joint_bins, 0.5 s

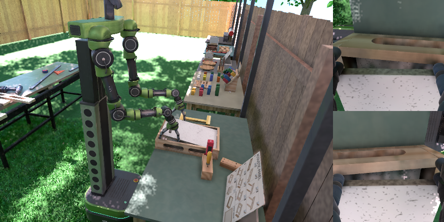R joints -32 5 85 -14 -60 -147, 472 19 900, -14 6 -99, -99 -8 13, 126, tips 0 -75 146, 12 73 147, -12 74 147. L joints 22 -1 92 20 -64 152, 468 341 900, -13 -8 -99, 99 -6 -13, 126, tips 0 75 145, 12 -74 146, -12 -73 147. Torso joints 797. Base. Camera 711 -1388 1867, -17 87 -46, 97 22 6

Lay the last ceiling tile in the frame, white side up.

127 128 126 123 128 134 254 128 129 128 128 128 128 128 128 128 128 128 126 127 131 129 255 128 127 129 128 128 128 128 128 127 128 128 128 128
